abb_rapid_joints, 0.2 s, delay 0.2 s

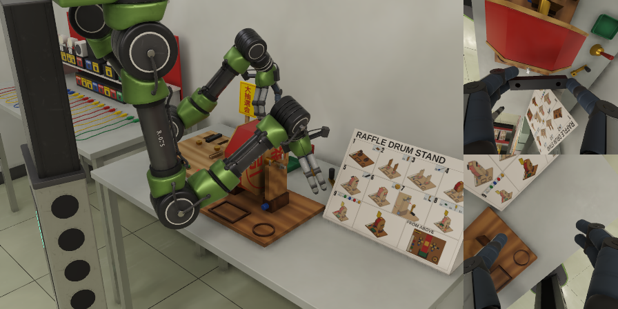R joints 6 0 126 34 -94 108, 516 -218 243, 34 -13 -93, -34 -94 1, 101, tips 0 -60 145, 12 58 147, -12 58 147. L joints -23 21 117 -29 -105 -142, 549 72 330, 5 -8 -100, 87 49 0, 75, tips 0 46 146, 12 -40 147, -12 -52 146. Torso joints 716. Base. Camera -217 -1250 905, 39 82 -43, 90 -44 -3
T_ROB_R: MoveAbsJ [5.8,-0.4,126.2,33.6,-94.2,108.2], vmax, fine, tool0;
T_ROB_R: g_MoveTo 101.1;
T_ROB_R: Set_thumb [0.0,-59.7,145.5];
T_ROB_R: Set_index [11.5,58.4,146.6];
T_ROB_R: Set_middle [-11.5,58.5,146.5];
T_ROB_L: MoveAbsJ [-22.7,21.4,117.1,-28.6,-105.5,-142.2], vmax, fine, tool0;
T_ROB_L: g_MoveTo 74.9;
T_ROB_L: Set_thumb [0.0,46.2,145.6];
T_ROB_L: Set_index [11.5,-39.8,146.7];
T_ROB_L: Set_middle [-11.5,-51.7,146.1];
Set_torso [715.9];
Set_base [0.0,0.0,0.0];

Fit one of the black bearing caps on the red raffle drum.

T_ROB_R: g_MoveTo 101.8;
T_ROB_R: Set_index [11.5,58.7,146.5];
T_ROB_R: Set_middle [-11.5,58.8,146.4];
T_ROB_L: MoveAbsJ [-28.3,18.0,109.4,-24.4,-94.2,-147.8], vmax, fine, tool0;
T_ROB_L: g_MoveTo 59.7;
T_ROB_L: Set_thumb [0.0,40.5,145.5];
T_ROB_L: Set_index [11.5,-40.2,146.7];
T_ROB_L: Set_middle [-11.5,-40.3,146.2];
